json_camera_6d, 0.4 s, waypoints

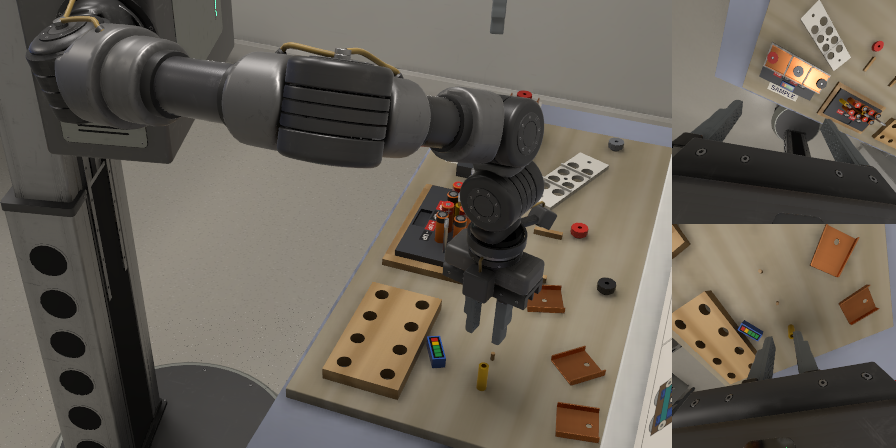R 188 129 1233, 1 80 60, 80 35 -48, 27. L 261 -344 1581, 1 80 60, -16 59 -79, 110. Base. Camera 949, -1 -80 -60
{"right": {"position": [0.188, 0.129, 1.233], "rotation": [0.595, -0.486, 0.640, 0.804, 0.354, -0.478], "gripper": 0.027}, "left": {"position": [0.261, -0.344, 1.581], "rotation": [0.987, 0.091, -0.130, -0.159, 0.591, -0.791], "gripper": 0.110}, "base": [0.000, 0.000, 0.000]}

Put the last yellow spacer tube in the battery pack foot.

{"right": {"position": [0.187, 0.158, 1.230], "rotation": [0.595, -0.484, 0.642, 0.804, 0.352, -0.479], "gripper": 0.027}, "left": {"position": [0.261, -0.344, 1.582], "rotation": [0.987, 0.091, -0.130, -0.159, 0.591, -0.791], "gripper": 0.110}, "base": [0.000, 0.000, 0.000]}
